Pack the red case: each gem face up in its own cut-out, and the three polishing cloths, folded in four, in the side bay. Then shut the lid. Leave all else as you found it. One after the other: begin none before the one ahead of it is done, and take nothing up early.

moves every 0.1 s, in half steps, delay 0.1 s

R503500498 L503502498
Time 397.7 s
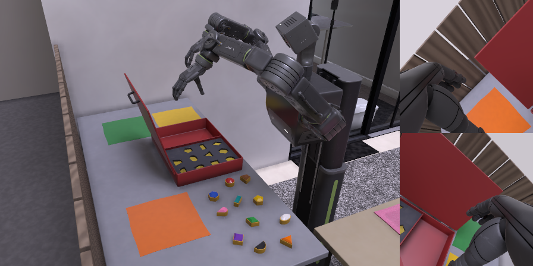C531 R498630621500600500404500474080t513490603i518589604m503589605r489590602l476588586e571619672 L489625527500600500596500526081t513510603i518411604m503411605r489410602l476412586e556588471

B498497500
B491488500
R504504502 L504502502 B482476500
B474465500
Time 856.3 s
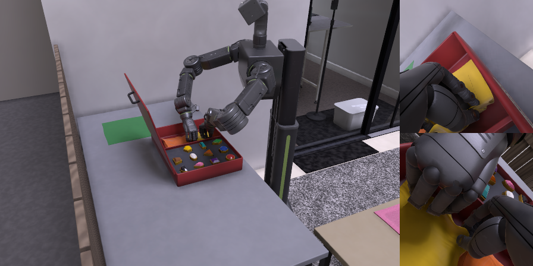C531 R489730619501600498538497408000t514536602i517547605m504546605r489543602l477544592e490663709 L509730626500600501538501408000t512475604i520464603m504462606r489461603l477461592e530657537

hold
hold
R500502503
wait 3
R503502500t501511496 L501502504
R503504500500500503500t500506498i500496498m500499499r500503500l499503500 Lt502486496i497503498m499500498r500497500l499496500
Rt499496501i500502500m499504500r500508500l500505500 Lt501494499i498493501m499491500r500491501l498491500
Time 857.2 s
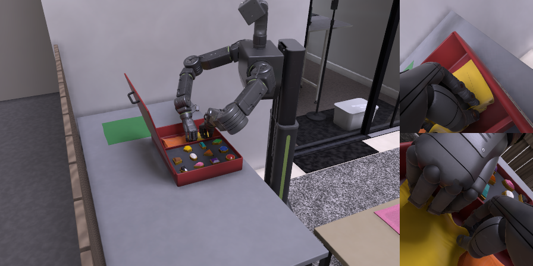C531 R489731619501600498538497408000t514536602i517547605m504547605r489543602l477545592e490663709 L509730626500600501538501408000t512475604i520463604m504461605r489461603l477460592e530657537

R503504498t499489502i500506501m499507501l500508500 Lt501499501i499483503m499488501r500488500l499484501
R505500494t499488502i500506501r500508500 L503498498t500502501i500484502m500487500l500489500
R506496488t500492501l500507500 L504496495i499489500r500493499
R509492486m500501500 L504492492i499497499m500496499l501498499
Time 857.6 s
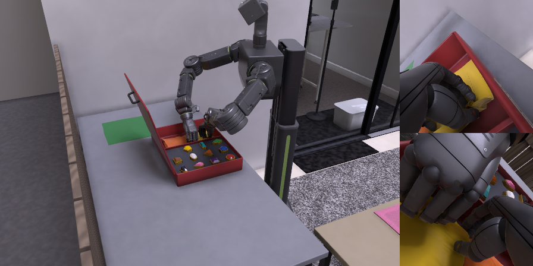C531 R490731619500600498538498408014t512526604i517553605m503553606r489552602l477552592e490663709 L509730626500600501538501408014t513474605i519447606m503448605r489450603l476446592e530657537

R508490484 L506488491r500497500
R506486488 L505484494
R504480492 L505480496l500499500
R502472496 L503474500
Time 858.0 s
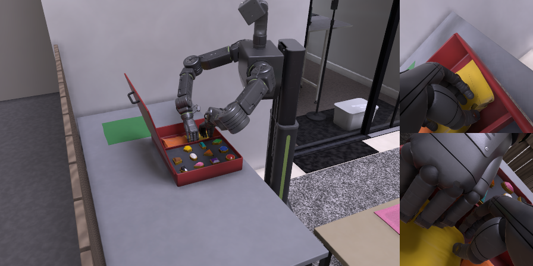C531 R490729616500600498538498408016t513525604i517554606m503552605r489554602l477556592e490662707 L510728624500600501538501408016t512475605i518446605m503446605r489446602l477445592e532655535

R502464499m500502500 L501468502e499476496
R498458501 L501462504e498472494
R498454504 L501460504e498472497
R498464504t500501500 L501470504
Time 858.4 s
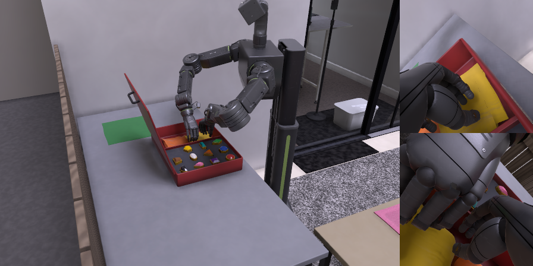C531 R490723616500600498538498408017t513525604i517554606m503554605r489554602l477556592e489659708 L509722625500600501538501408017t512475605i518446605m503446605r489446602l477444592e532652535

R500478503
hold
hold
hold
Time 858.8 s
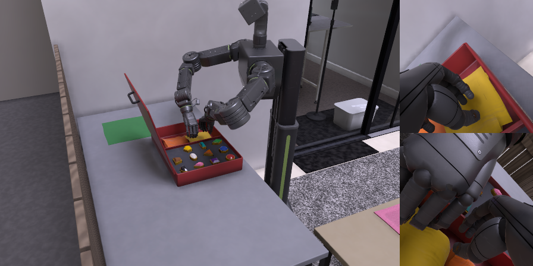C531 R490720616500600498538498408016t513525604i517554606m503554605r489554602l477556592e489657708 L509720625500600501538501408017t512475605i518446605m503446605r489446602l477444592e532650535

hold
R498486507502502499500t500494500i500506500m500505500r500506500l500506500 L501500502
R495472514503504500500t500488500i500511500m500511500r500510500l500511500e494470509 L501498502
R488460521503506500500t500486500i500513500m500513500r500511500l500513500
R483456527504508502500r500510500 L501498504500502500500
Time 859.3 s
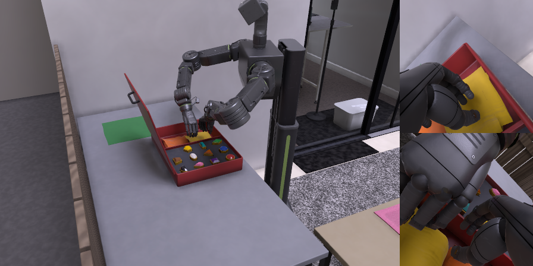C531 R489717618500600499537499407036t513515604i517564606m503564605r489563602l477566592e488654710 L509720625500600501538501408017t512475605i518446605m503446605r489446602l477444592e532650535

R478458534503510500500
R472462540503514500500 L499500506
R469470545500516500500 L498500504
R462476550500518500500 L498500504
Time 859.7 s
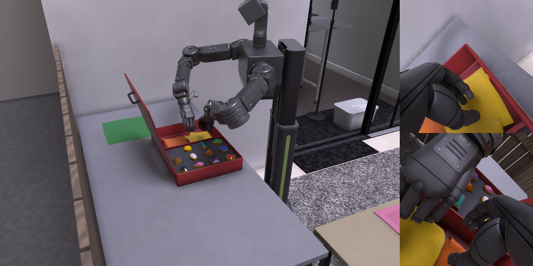C531 R485711622500600500532500405045t513510604i517568606m503568605r489569602l477570592e488650713 L509719625500600501537501407017t512475605i518446605m503446605r489446602l477444592e531650535

R455480558500522500500 L498500504
R445482568500526500500e511480562 L498500504
R434484579500532500500e513478565 L496500505500502500500
R425486587500538500500 L498500507
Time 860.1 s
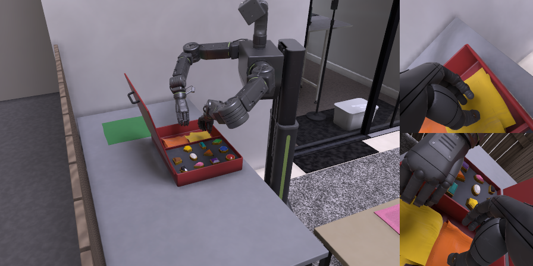C531 R477707632500600500518500402045t513510604i517568606m503568605r489569602l477570592e490647724 L508719626500600501537501407017t512475605i518446605m503446605r489446602l477444592e530650535

R416488594500542500500 L498502507
R412490600501546502500 L496502505
R409490602501546502500 L495502506
R410492601501548502500e523482558 L493504508
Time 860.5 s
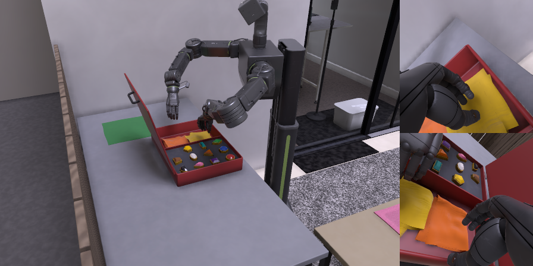C531 R464705647500600500495500400045t513510604i517568606m503568605r489569602l477570592e493645735 L508719626500600501537501407017t512475605i518446605m503446605r489446602l477444592e529650536

R412496597500548500500 L490506510
R415498590500546500500 L487510509
R420498584500546500500 L484514512e481500511
R425502580500544500500 L484516512e479500515
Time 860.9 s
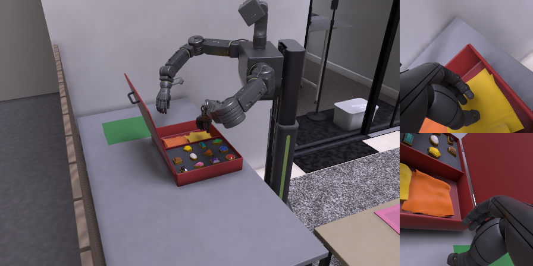C531 R450705661500600500471500404045t513510604i517568606m503568605r489569602l477570592e496643743 L506720628500600501536501407017t512475605i518446605m503446605r489446602l477444592e527651537

R430506577501544502500 L482520513
R431512575501544502500 L483522510
R430514574501544502500 L484522509
R431516571501544502500 L488522507
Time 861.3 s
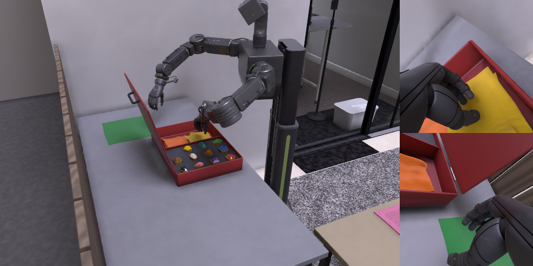C531 R439706672500600500450500414045t513510604i517568606m503568605r489569602l477570592e498642746 L503723630500600501536501407017t512475605i518446605m503446605r489446602l477444592e524651540

R432520570500544500500 L492522506
R434522569500544500500 L494522505
R435524567500544503500 L495522504
R436528565500546503500 L495522504
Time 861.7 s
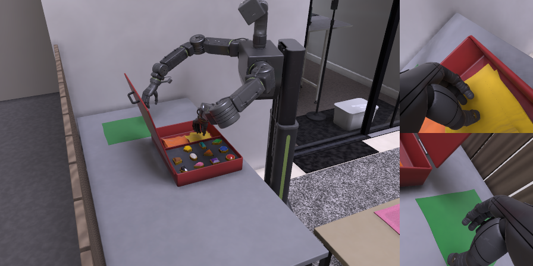C531 R429709683500600500431500427045t513510604i517568606m503568605r489569602l477570592e498644746 L501726630500600501536501407017t512475605i518446605m503446605r489446602l477444592e522653541

R437530563500546503500 L498524504
R438532561501546502500e486508478 L498526504
R439536559501546502500e487508475 L500526503
R443536554501544502500 L501526502
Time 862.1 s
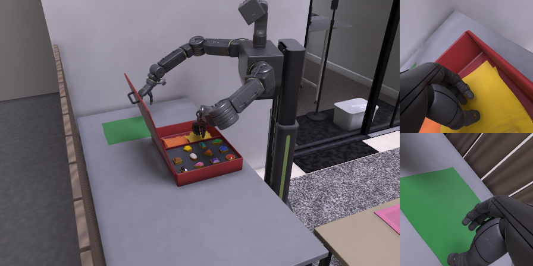C531 R419713693500600500416500446045t513510604i517568606m503568605r489569602l477570592e497645744 L501730631500600501536501407017t512475605i518446605m503446605r489446602l477444592e522656542

R458528541500532503500 L500520500
R475516523501520502500
hold
hold
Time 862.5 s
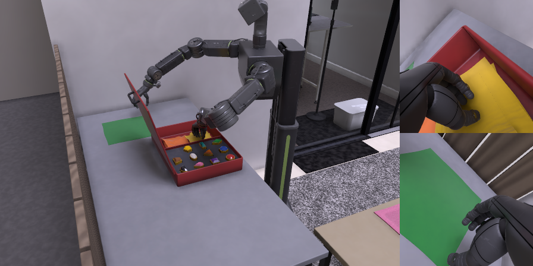C531 R413717698500600500409499459045t513510604i517568606m503568605r489569602l477570592e496647741 L500732631500600501536501407017t512475605i518446605m503446605r489446602l477444592e522657543

hold
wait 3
R503502498
hold
hold
